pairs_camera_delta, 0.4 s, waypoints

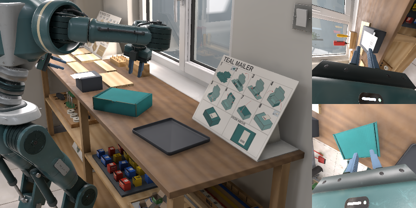R -91 -137 1719, -15 83 54, 88 36 -31, 34. L -469 -197 1979, 82 26 51, -38 92 14, 22. Base. Camera 669, -1 -93 -36

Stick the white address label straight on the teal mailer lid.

R: position x=+0 y=+0 z=+0 | L: position x=-7 y=-2 z=+7 rotation rx=-0.1 ry=+0.5 rz=+0.9
